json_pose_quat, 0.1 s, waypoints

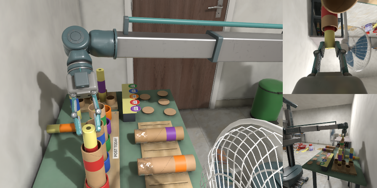R 1010 285 249, -13 72 -68, -98 -19 -1, 31. Base. Camera 923 723 599, -8 -85 -51, -100 9 0
{"arm": {"position": [1.010, 0.285, 0.249], "rotation": [0.258, -0.708, 0.582, 0.305], "gripper": 0.031}, "base": [0.000, 0.000, 0.000]}

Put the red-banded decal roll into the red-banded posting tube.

{"arm": {"position": [1.010, 0.285, 0.219], "rotation": [0.253, -0.709, 0.586, 0.299], "gripper": 0.029}, "base": [-0.001, 0.000, 0.000]}
